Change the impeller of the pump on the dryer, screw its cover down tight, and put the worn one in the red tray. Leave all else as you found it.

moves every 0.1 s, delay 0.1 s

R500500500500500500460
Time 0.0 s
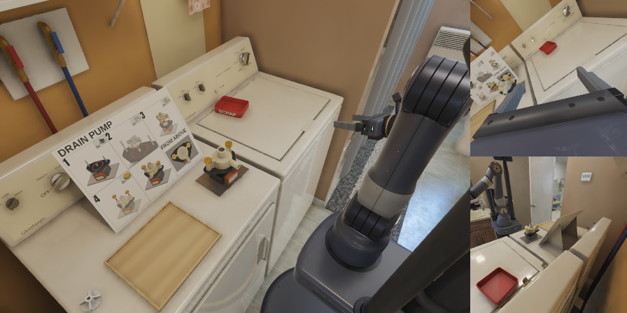C544 R591639440434534567575523562110e588562355

R491500500498497499460
R476500500496492497460
R461500500493487495460
R449500499490484493460
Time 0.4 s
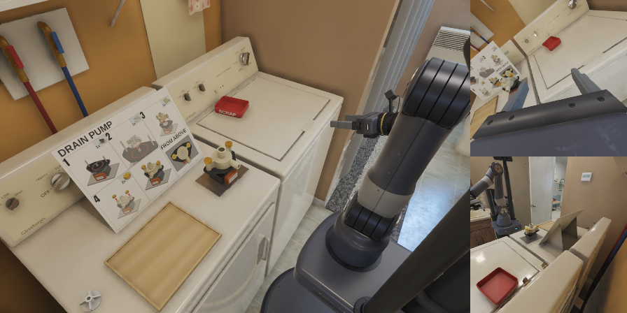C544 R582639439429540557569524569080e586562353

R443501499487483489460
R443502498486483486500
R444502498487484484500
R447503499488487483500
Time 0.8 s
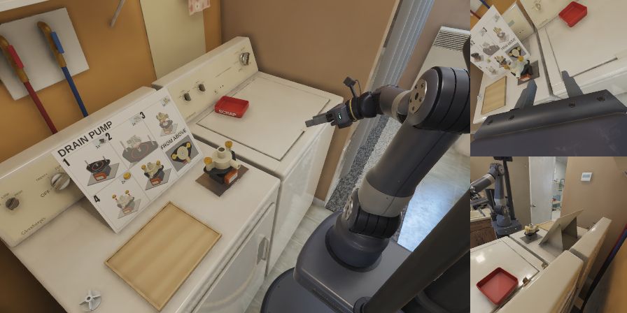C544 R557640438428564529555527579044e589562349

R449503500489489482500
R451503500490491481500
R453503500492492480500
R452504501494493480500
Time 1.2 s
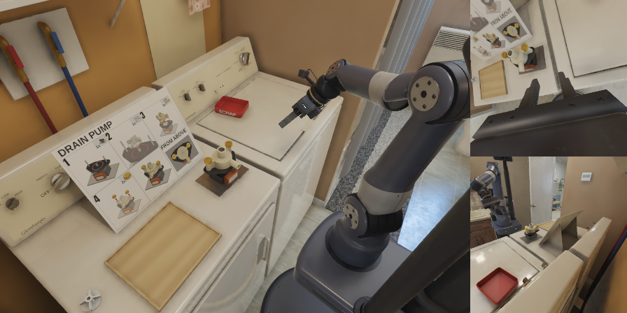C544 R536642438448585508551523583040e590562358

R452504501495494480500
R451505502496495480500
R449506502497495480500
R448508502499495481500
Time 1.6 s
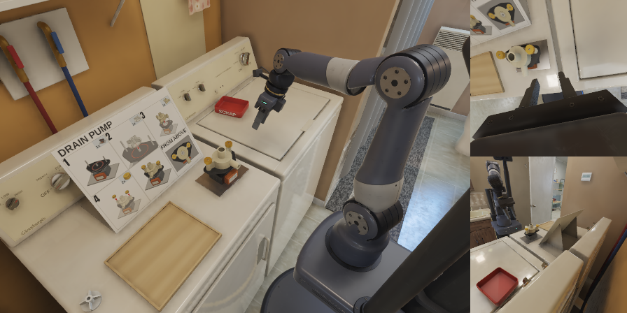C544 R515644439476597499549513586040e578564374

R449510503500496483500
R455512503501497487500
R466514502501498491500
R480515501501499494500
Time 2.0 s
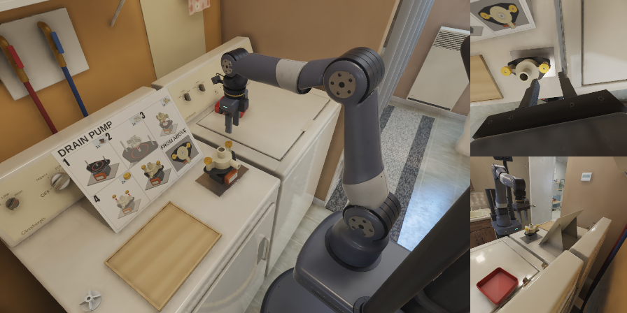C544 R497648440496600500546502589040e563570384

R492511500
hold
R501500500
hold
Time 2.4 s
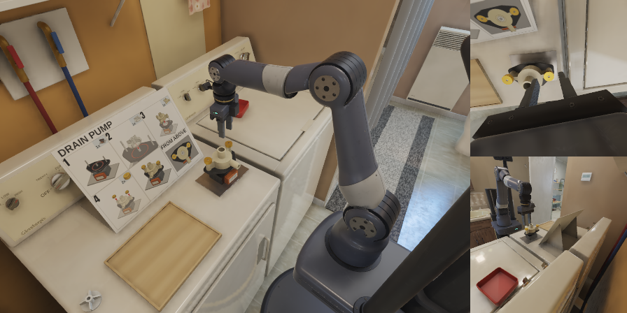C544 R493652440500600500546500589040e556573387

hold
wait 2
R502498499
hold
hold
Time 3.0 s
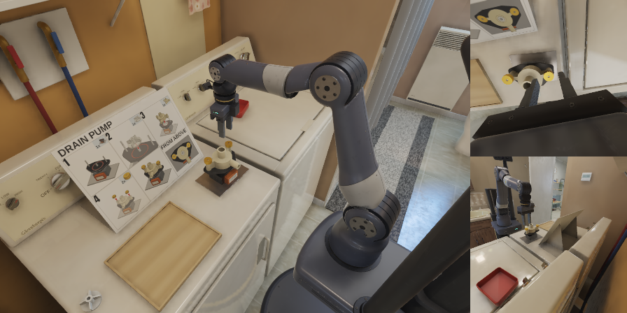C544 R493652440500600500546500589040e556573387

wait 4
R505509496500499500496
R508518493
R507521494
R504521497
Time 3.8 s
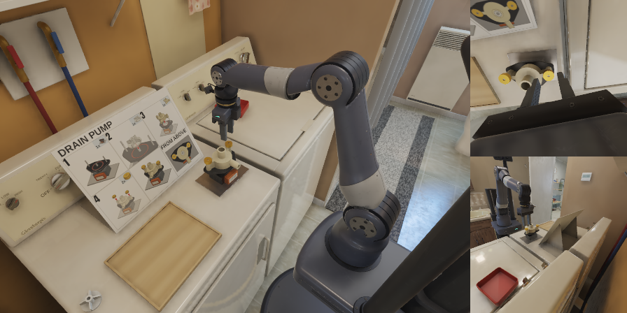C544 R495656438500600500545500589036e557573387

R502520498
R501515499
R501507500
hold
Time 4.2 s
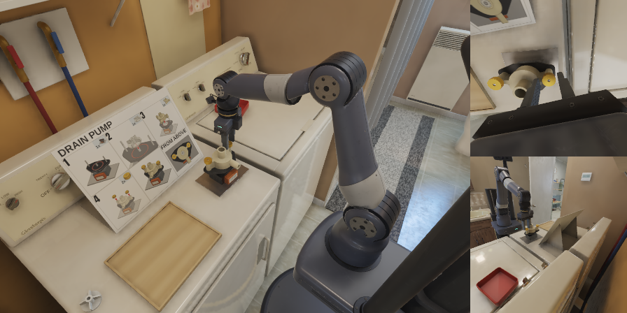C544 R496665438500600500545500589036e556574388

hold
R501500499499500500463
hold
R501499500500500500500
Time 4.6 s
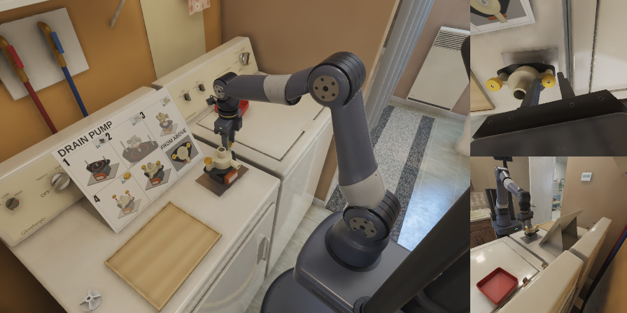C544 R496665437500600499545501589030e555574388

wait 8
R500498499
hold
hold
R500498499500477500500
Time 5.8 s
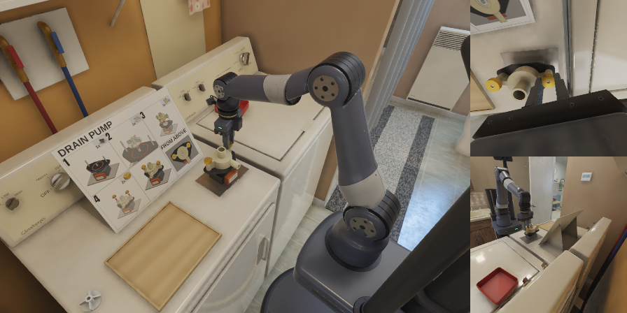C544 R496665438500600500545500589024e555574388

R500498499500454500500
R500498499501444500500
R500498499501445500500
R500498499500444500500
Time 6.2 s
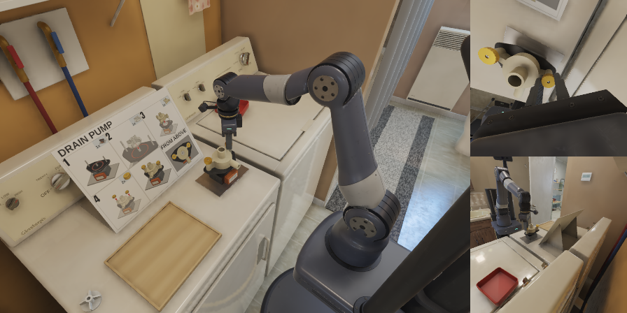C544 R496665438500600500484500599024e555574388

R500498498500443500500
R500498498500443500500
R500498498500444500500
R500498498500444500500
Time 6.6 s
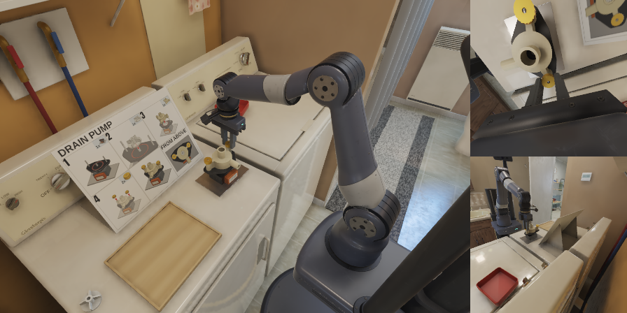C544 R496665438500600500416500554024e555574388

R500498498500443500500
R501498498500444500500
R501498498500444500500
R501498498500445500500
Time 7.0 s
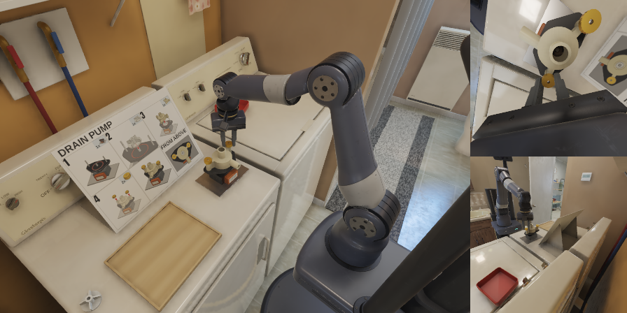C544 R495665438500600500407500464024e555574388

R501498498500444500500
R501498498500444500500
R501498498500444500500
R501498498500444500500
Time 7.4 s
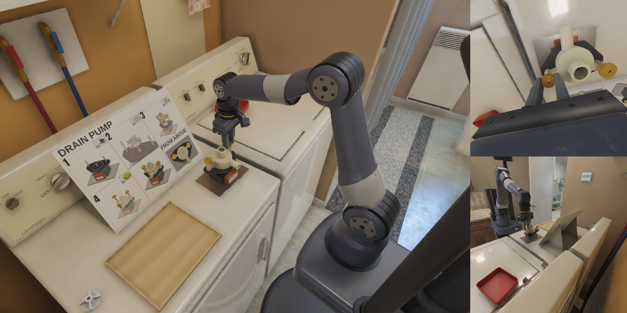C544 R495665438500600499464499407024e555574388

R501498498501444500500
R501498498501444500500
R501498499501444499500
R501498499500444499500
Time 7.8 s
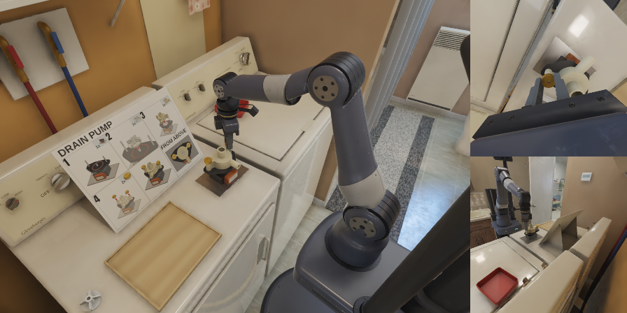C544 R495665438500600500544500410024e555574388

R501498499500443500500
R501498499500444500500
R501498499500444500500
R501498499500444500500
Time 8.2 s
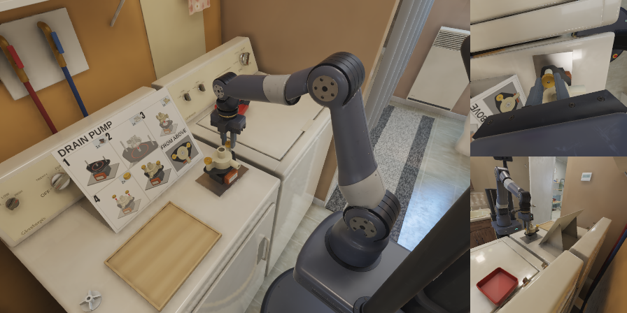C544 R495665438500600500593499463024e555574388

R501498499500444500500
R501498499500444500500
R501498499500449500500
R501498499500467500500
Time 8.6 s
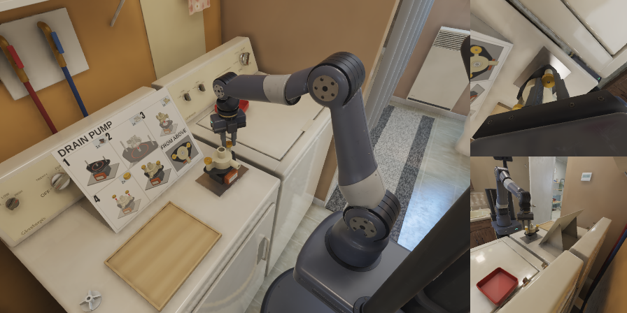C544 R496665438500600500586500551024e555574388

hold
hold
hold
R500498499500501500514
R500498499500506500510
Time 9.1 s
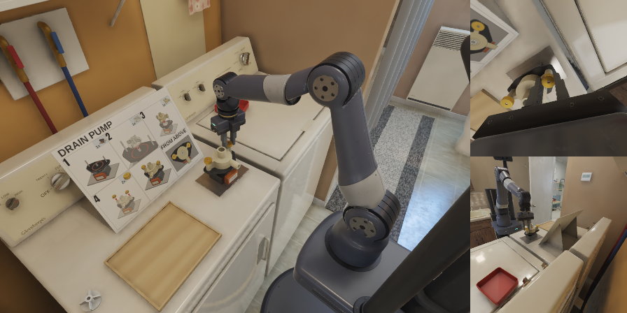C544 R496665438500600499580500560024e555574388

R501499499500525500500
R502500500500544500500
R501500500500553500500
R501499500500556500500
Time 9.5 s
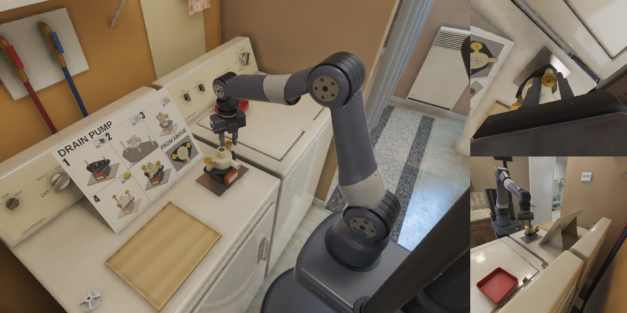C544 R496664437500600500598500518034e555574388

R501499500500555500500
R501499500500555500500
R501500500500555500500
R501500500500555500500
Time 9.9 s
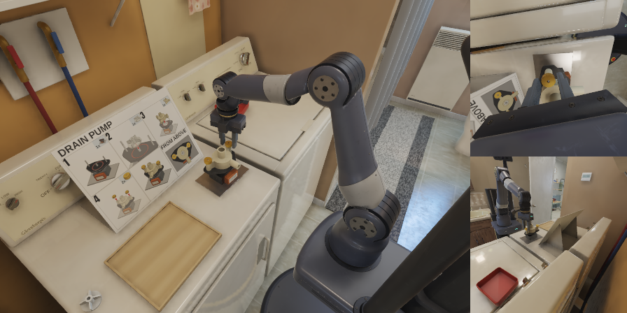C544 R495664438500600500580499440034e555574388

R501500499500555501500
R501499499500556501500
R501499500500555500500
R501499500500556500500
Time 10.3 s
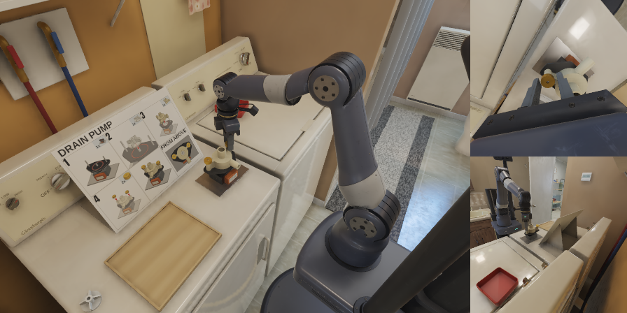C544 R496664437500600500509500400034e556574388

R501500500500555500500
R501499500500556501500
R501499500500555501500
R501499500499555501500
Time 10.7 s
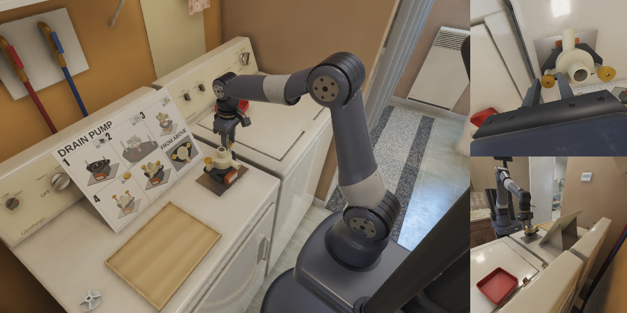C544 R495664438500600500441500419034e555574388

R501500500499555500500
R501500500500555500500
R501499499500556500500
R501499499500555501500
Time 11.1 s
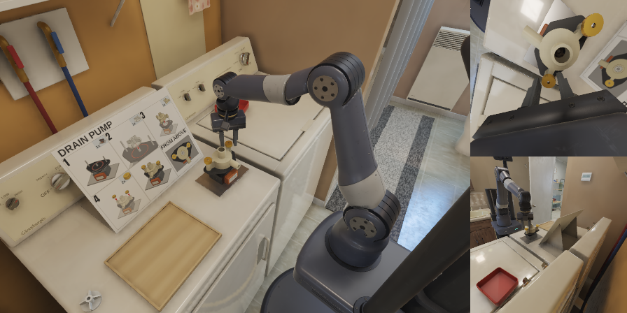C544 R496665438500600500401500489034e555574388

R501499500500555501500
R501499500500555500500
R501499500500555500500
R501500500500556500500
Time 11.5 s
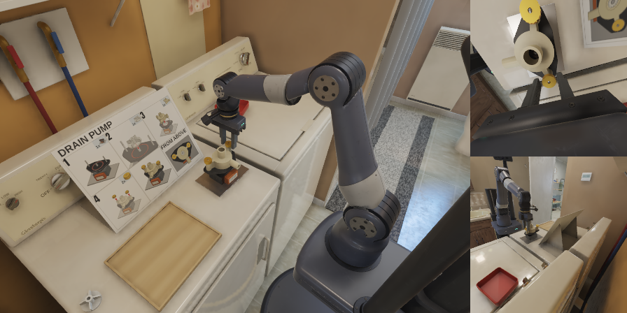C544 R496664438500600500425500566034e556574388

R501500500500555501500
R501499500500555501500
R501499499500556500500
R501499499500551500486
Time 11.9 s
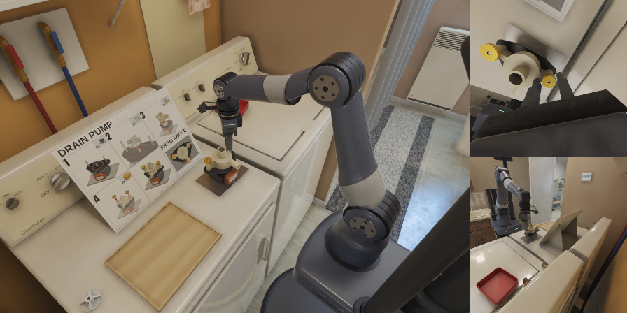C544 R496664438500600500498500600034e556574388

R501500500500532500500
R501499500500508500500
R501499500500479500500
R501499500500457500500
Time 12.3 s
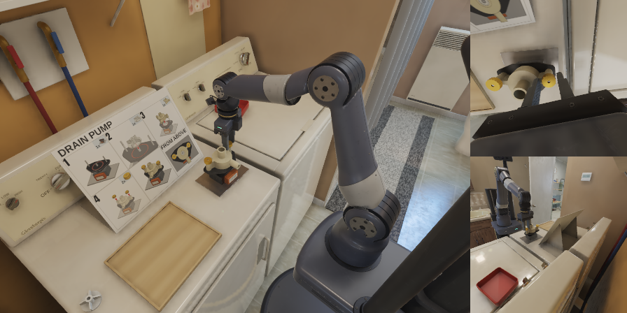C544 R496664438501600500544500590033e555574388

R500500499500447500500
R500500499500444500500
R501500499500444500500
R501499499500444500500
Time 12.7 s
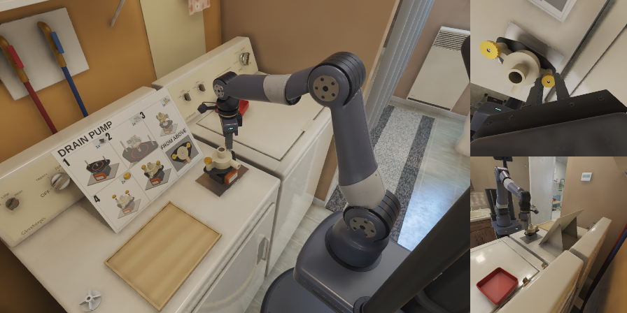C544 R496664438500600500474500597025e556574388

R501500499500443500500
R501500498500444500500
R501500498500445500500
R501499498500445500500
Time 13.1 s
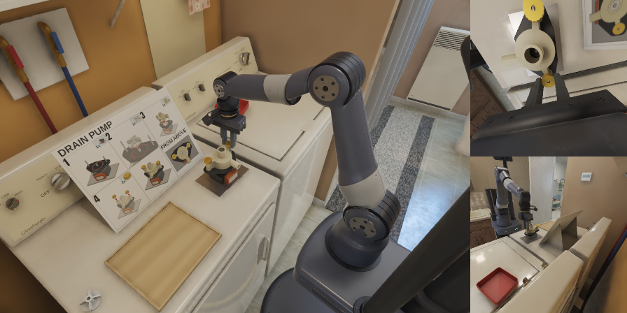C544 R496664438500600500410500544025e556574388

R501500498500445499500
R501500498500444499500
R501499498500445500500
R501499498500445500500
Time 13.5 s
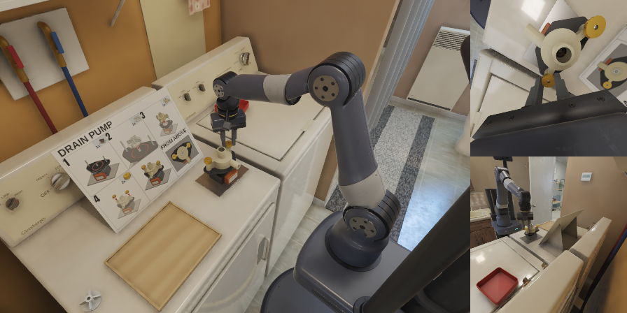C544 R495664438500600500411500454025e556574388

R501499498500445499500
R502499498500445499500
R502499498500444500500
R502499499500444500500
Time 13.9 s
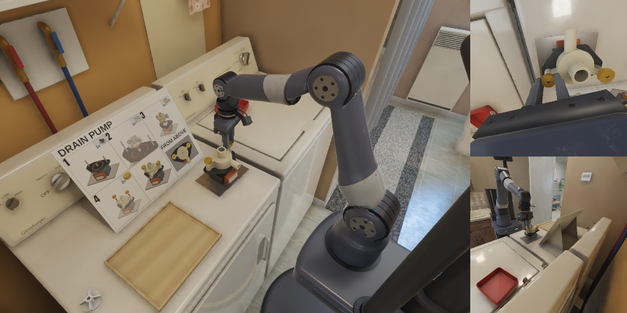C544 R495664438500600500473500404025e556574388

R502499499500445499500
R502499499501445499500
R502499499501444500500
R501499499500444500500
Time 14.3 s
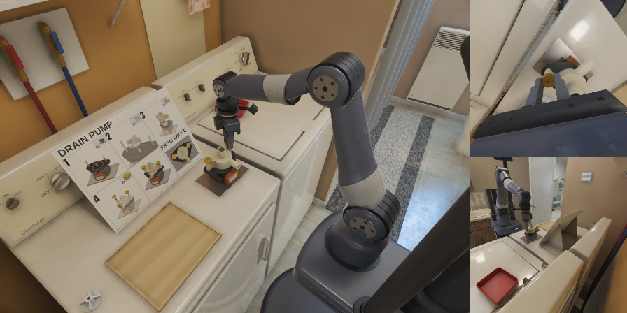C544 R495664438500600500553500415025e556574388

R501499499500444500500
R501499499500445500500
R501499499500444500500
R501499499500444500500
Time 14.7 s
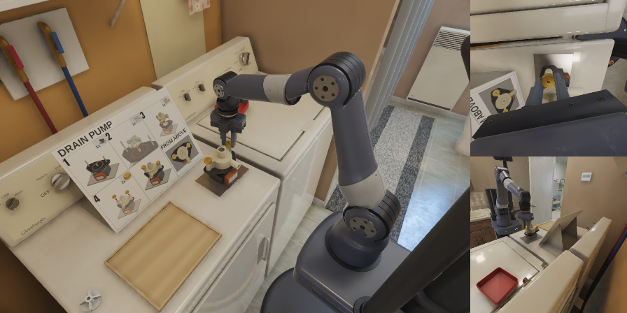C544 R496664438500600499598500482025e556574388

R501499499501444500500
R501499499501448500500
R501499499500468500500
R501499499500489500500
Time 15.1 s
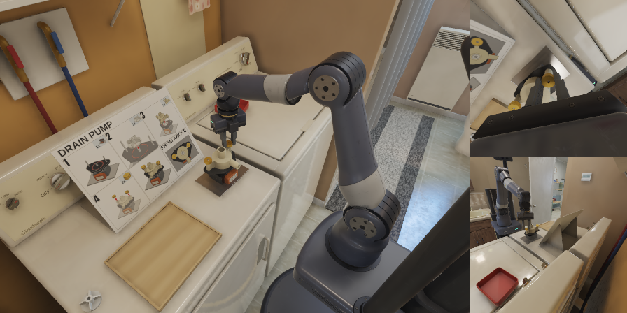C544 R496664438500600500586500552025e556574388

hold
hold
R501499499500501500514
R501499499500506500509
